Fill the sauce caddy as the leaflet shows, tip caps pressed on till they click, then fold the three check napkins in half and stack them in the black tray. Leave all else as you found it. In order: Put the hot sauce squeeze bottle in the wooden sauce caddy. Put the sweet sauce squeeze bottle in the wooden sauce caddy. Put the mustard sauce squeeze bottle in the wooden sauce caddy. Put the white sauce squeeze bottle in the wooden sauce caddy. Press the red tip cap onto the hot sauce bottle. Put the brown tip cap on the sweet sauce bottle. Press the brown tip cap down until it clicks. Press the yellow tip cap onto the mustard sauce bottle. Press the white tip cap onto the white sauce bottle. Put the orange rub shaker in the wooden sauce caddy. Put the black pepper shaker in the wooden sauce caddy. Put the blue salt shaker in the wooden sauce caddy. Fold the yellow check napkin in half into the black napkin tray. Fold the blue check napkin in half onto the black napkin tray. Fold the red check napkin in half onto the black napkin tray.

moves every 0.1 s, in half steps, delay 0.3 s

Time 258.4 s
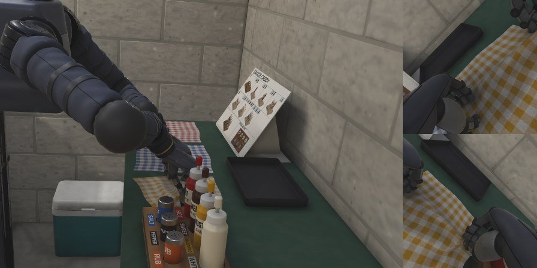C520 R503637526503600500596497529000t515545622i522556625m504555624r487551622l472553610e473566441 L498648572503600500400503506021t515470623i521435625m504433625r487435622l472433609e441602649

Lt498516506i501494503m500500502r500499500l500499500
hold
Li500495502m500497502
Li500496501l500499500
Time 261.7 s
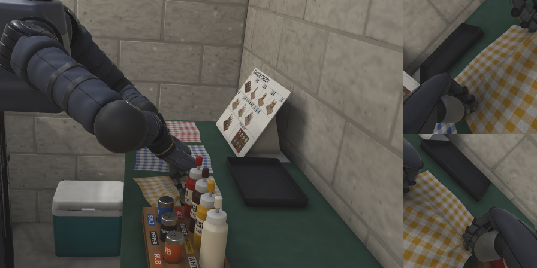C520 R503638526503600500596497529000t515545622i522556625m504555624r487551622l472553610e473566441 L498648572503600500400503506000t514452623i523449626m503452625r487453622l472451609e441602649

L500500500
hold
Li497516493
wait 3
Li501519492
hold
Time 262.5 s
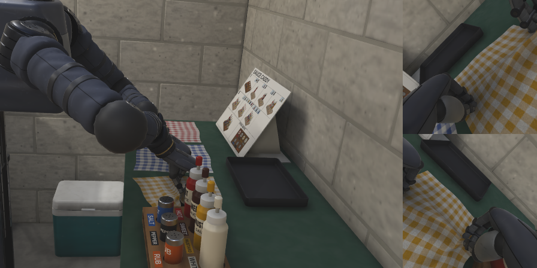C520 R503637526503600500596497529000t515545622i522556625m504555624r487551622l472553610e473566441 L498648572503600500400503506000t513451623i519446626m503452625r487453622l472451609e441602649

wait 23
L500494500
L500486500t505476488
L500476500t504486493i501513495m501502498r500496500l499496500
L500474500t503503499i501501498m501493499r500493499l499491500
L500482500t502516501i501492500m501488500r500489500l499484501
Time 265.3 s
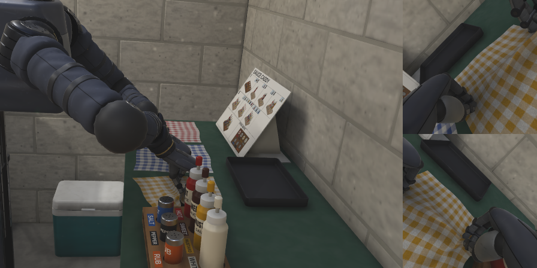C520 R503638526503600500596497529000t515545622i522556625m504555624r487551622l472553610e473566441 L498648572503600500400503506000t513451623i519446626m503452625r487453622l472451609e441602649

Lt501517501i501488501m500487501r500487501l500489500
Li501493500m500491501r500491501
Ll501498499
Lt501502501i500501499m501499500
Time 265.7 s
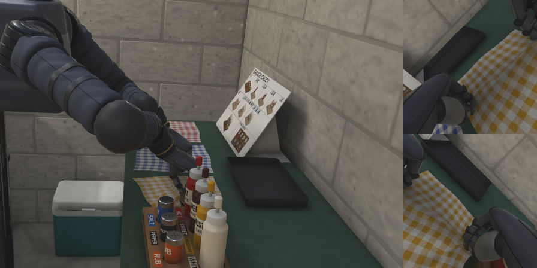C520 R503638526503600500596497529000t515545622i522556625m504555624r487551622l472553610e473566441 L498643572503600500400503506000t514456623i520444626m503446624r487446621l471442610e442601649

Lt500505502i499494501m501504498r500500499
Lt500517503i498480503m501515486r501511492l502505498
Lt500531501i496467500m501518468r502520475l505518488
Lt500535498i495466497m502513463r503521456l508527468
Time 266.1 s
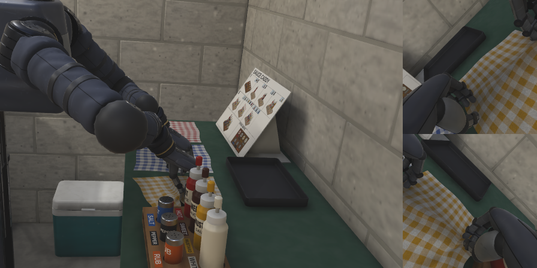C520 R503638526503600500596497529000t515545622i522556625m504555624r487551622l472553610e473566441 L498643572503600500400503506017t515469624i521437626m504437625r487438622l472436609e442601649

Lt500526496i496478495m501505470r502510457l505518459
Ll501505469
Lm500501493r500499492
Li500499500m500499495r500500498l500500496
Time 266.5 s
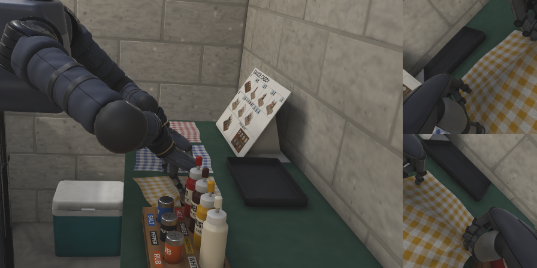C520 R503638526503600500596497529000t515545622i522556625m504555624r487551622l472553610e473566441 L498643572503600500400503506053t515498626i517405627m505456593r490459594l478456594e442601649

Lr500500498l500501497
Ll500500498
Ll500500498
Lr500499499
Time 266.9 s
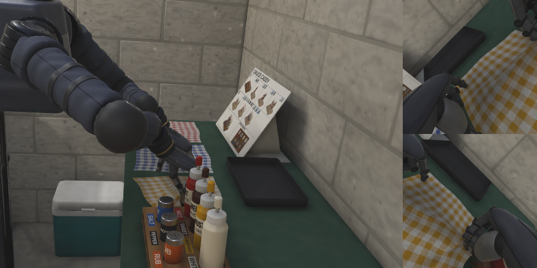C520 R503638526503600500596497529000t515545622i522556625m504555624r487551622l472553610e473566441 L498643572503600500400503506070t515511623i515395623m506457577r490461569l479461563e442601649

Ll500500499
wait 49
Lt501488502i500513502
Lt501483502i500518502
Lt500485501i500515501
Lt500490500i500511500
Lt500490500i500509500
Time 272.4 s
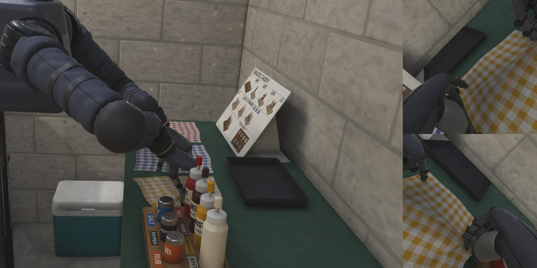C520 R503638526503600500596497529000t515545622i522556625m504555624r487551622l472553610e473566441 L498643572503600500400503506067t515509624i515398625m506456575r490460566l479461560e442601649

Lt500495500i500506500m500500499
Lt500500499i500501500
Lt500498500i500502500
Lt500497500
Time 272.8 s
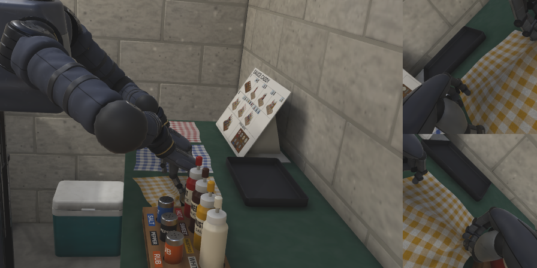C520 R503638526503600500596497529000t515545622i522556625m504555624r487551622l472553610e473566441 L498643572503600500400503506040t515491625i515417626m506456575r490460566l479461560e442601649

Lt500492500i500509499r500500499l500499499
Lt500499500i499500500m500500501r499500500
Lt499500500i500498500
Lt500501500r500500501
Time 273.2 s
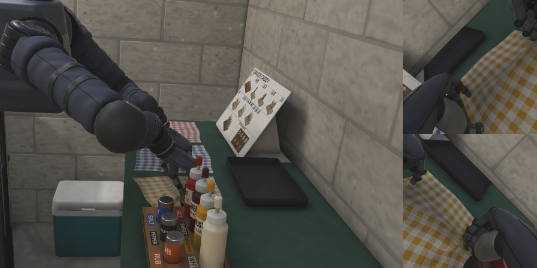C520 R503638526503600500596497529000t515545622i522556625m504555624r487551622l472553610e473566441 L498643572503600500400503506033t515487625i515421626m506456574r490460566l479461560e442601649

L500502500500500503500i500499500
L500506500501500506500t500493500i500507500
L500508500t500498500i500502500
L500508500t501489499i501510499m500500498r500500498l501500499
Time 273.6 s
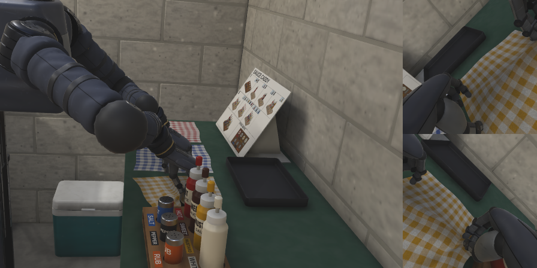C520 R503638526503600500596497529000t515545622i522556625m504555624r487551622l472553610e473566441 L498643572503600500400503506032t515485625i515421625m506456575r490460566l478460559e442601649

L500510500t500495500i500505500m500500499r499500500l501500501
L500510500i500505500r500500501
L500508500t500499500m500500501r500500501
L500508500t501487497i501513497m500500499r500500498l500500498
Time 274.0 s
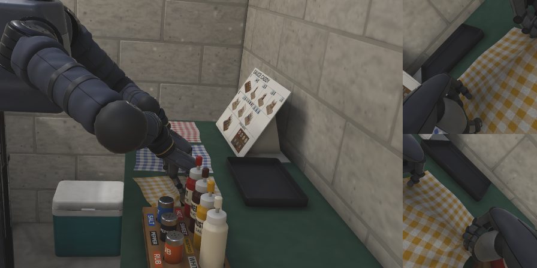C520 R503638526503600500596497529000t515545622i522556625m504555624r487551622l472553610e473566441 L498645572500600500400500506021t516478624i516428625m506456574r490460565l479460559e442601649

L500508500t500498500i500502500m500500501r500500499l500501500
L498508499t500490498i501509498m500500499r500500498l500500499
L498506499t499505501i499495501m500500501r500500501l500500501
L500506500
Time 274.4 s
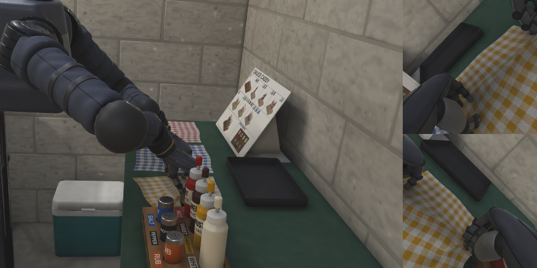C520 R503638526503600500596497529000t515545622i522556625m504555624r487551622l472553610e473566441 L498647572500600500400500506009t516470623i516437624m506457573r490460565l479461559e442602649

L499506502
L499504502
L499504502
Lt500503501i499498501
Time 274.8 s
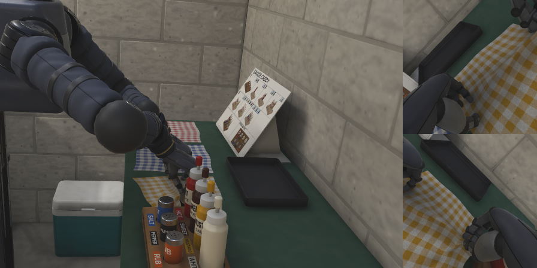C520 R503638526503600500596497529000t515545622i522556625m504555624r487551622l472553610e473566441 L498648572500600500400500506013t515473624i516433625m506457574r490460566l479461560e441602648

hold
Lt500504501i499497501
Lt500497500i500504500
Lt500496500i500505500
Lt500496500i500505500
L499506502t500496500i501507500
Lt500496500i501507499
Lt500496500i501508499
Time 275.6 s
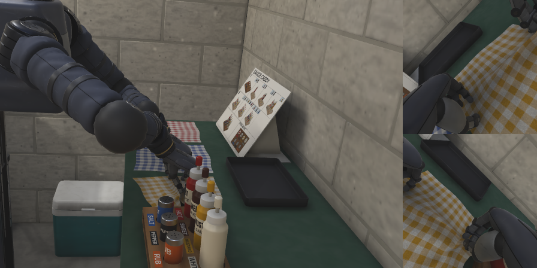C520 R503638526503600500596497529000t515545622i522556625m504555624r487551622l472553610e473566441 L498648572501600500400501506011t515472624i515434626m506457574r490460566l479461560e441602649

Lt500496500i500503499
Lt500496500
Lt500496500
Lt500496500
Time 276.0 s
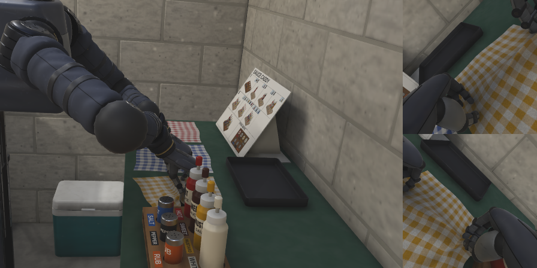C520 R503638526503600500596497529000t515545622i522556625m504555624r487551622l472553610e473566441 L499648572501600500400501506005t515466624i515437626m506457574r490460566l479461560e441602649

Lt500496500
Lt499496500
Lt499496500
Lt500495500
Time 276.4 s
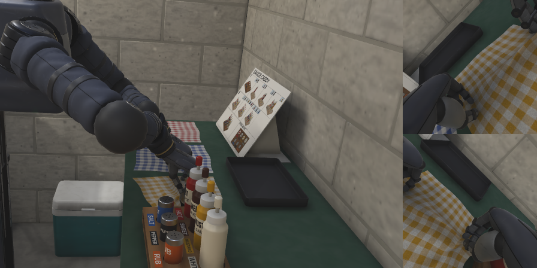C520 R503638526503600500596497529000t515545622i522556625m504555624r487551622l472553610e473566441 L499648572501600500400501506000t515462624i515437626m506456574r490460566l479461560e441602649

hold
Lt500496500
Lt501499499i501506499
Lt501495497i502511497m500500497r500500497l500500498
